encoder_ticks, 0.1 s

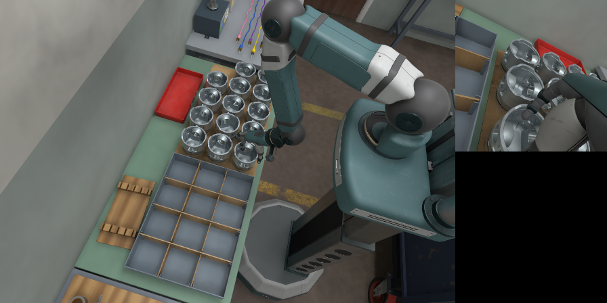R joints 20 79 132 -64 9, 346 -83 136, -1 11 -99, 88 -46 -6, 82, tips 15 -1 125, 21 67 126, 4 126 122. Torso joints 959. Base. Camera 390 491 1069, 3 -51 -86, -96 -27 12
2276,2943,3547,1319,2155,82,15,-1,125,21,67,126,4,126,122,959,0,0,2048

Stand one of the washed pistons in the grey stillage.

2314,2985,3536,1255,2140,81,15,-1,125,21,65,125,4,125,122,960,0,0,2048
